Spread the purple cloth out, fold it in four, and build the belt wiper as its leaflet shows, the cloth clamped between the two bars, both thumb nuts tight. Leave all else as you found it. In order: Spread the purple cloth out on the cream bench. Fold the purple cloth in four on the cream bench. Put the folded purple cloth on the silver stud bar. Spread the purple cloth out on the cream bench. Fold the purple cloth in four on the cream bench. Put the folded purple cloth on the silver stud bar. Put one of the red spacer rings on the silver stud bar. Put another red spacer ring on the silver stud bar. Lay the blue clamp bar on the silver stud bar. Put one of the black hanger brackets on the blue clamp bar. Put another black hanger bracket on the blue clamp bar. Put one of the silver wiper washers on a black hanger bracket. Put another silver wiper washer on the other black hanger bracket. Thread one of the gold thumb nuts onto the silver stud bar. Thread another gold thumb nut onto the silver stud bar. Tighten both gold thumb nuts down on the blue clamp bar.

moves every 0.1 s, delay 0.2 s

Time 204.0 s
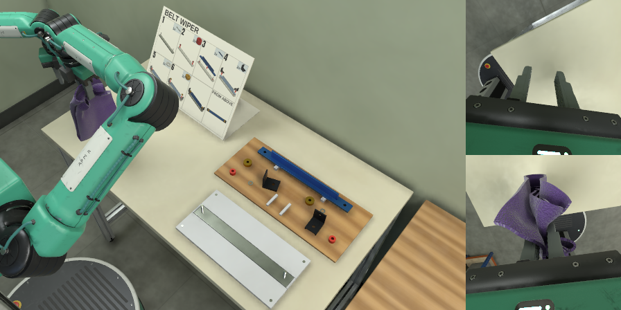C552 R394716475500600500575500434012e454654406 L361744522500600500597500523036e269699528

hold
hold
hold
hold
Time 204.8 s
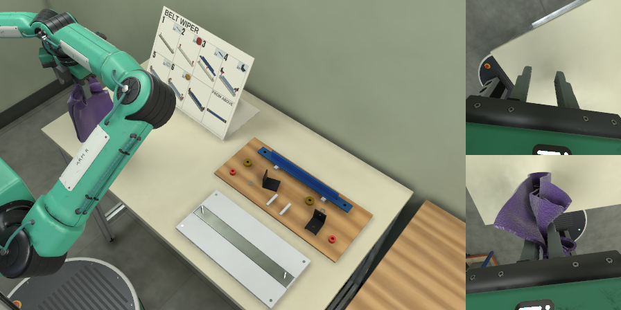C552 R394715475500600500575500434012e454653405 L361743522500600500597500523036e269699528

hold
hold
hold
hold
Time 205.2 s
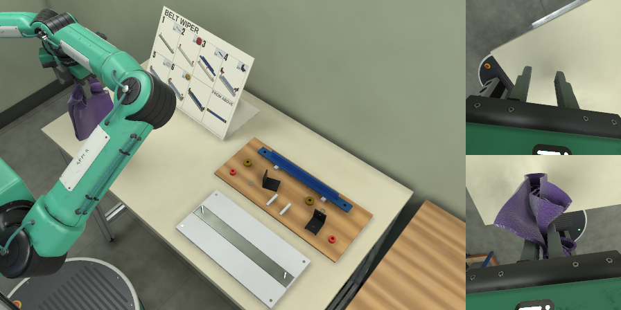C552 R394715475500600500575500434012e454653405 L361743522500600500597500523036e269699528

hold
hold
hold
hold
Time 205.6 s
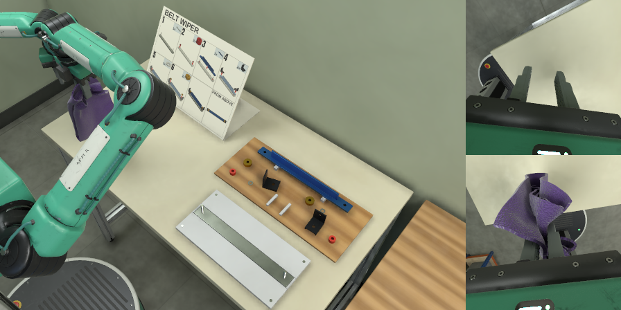C552 R394715475500600500575500434012e454653405 L361743522500600500597500523036e269699528

B500498500
B501492500
B501484500
B502474500
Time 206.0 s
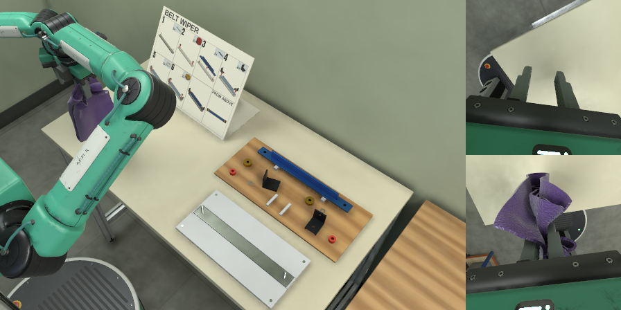C552 R394715475500600500575500434012e455653405 L361744522500600500597500523036e270699528

B503465500
B504457500
B504450500
B504444500
